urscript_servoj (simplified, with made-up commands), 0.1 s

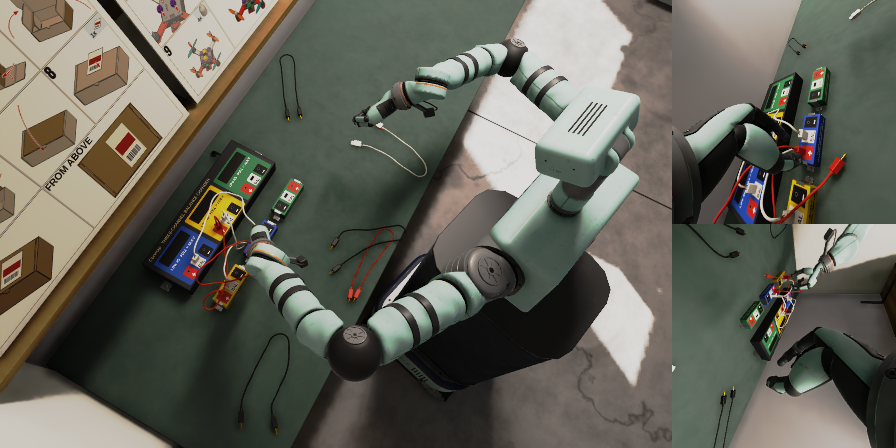R joints 76 36 -53 108 -148 74 140, 520 41 213, 64 0 -77, 0 100 0, 10, tips 12 23 105, 13 56 106, 6 36 62. L joints 109 100 -129 103 -62 27 141, 471 428 118, 3 1 -100, -88 48 -2, 14, tips 13 -21 104, 13 -58 105, 6 -37 62. Torso joints 259. Base. Camera 122 681 1333, 20 -32 -93, -73 -68 8
right: servoj([1.3228, 0.6290, -0.9175, 1.8781, -2.5828, 1.2893, 2.4519])
right: rq_move(223)
right: set_thumb([0.012, 0.023, 0.105])
right: set_index([0.013, 0.056, 0.106])
right: set_middle([0.006, 0.036, 0.062])
left: servoj([1.9092, 1.7531, -2.2473, 1.8041, -1.0865, 0.4679, 2.4663])
left: rq_move(212)
left: set_thumb([0.013, -0.021, 0.104])
left: set_index([0.013, -0.058, 0.105])
left: set_middle([0.006, -0.037, 0.062])
set_torso([0.259])
set_base([0.000, 0.000, 0.0000])

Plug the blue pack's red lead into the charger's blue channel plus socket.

right: rq_move(221)
right: set_middle([0.005, 0.036, 0.062])
left: servoj([1.9010, 1.7594, -2.2517, 1.7801, -1.0460, 0.4888, 2.5607])
left: set_middle([0.006, -0.036, 0.061])
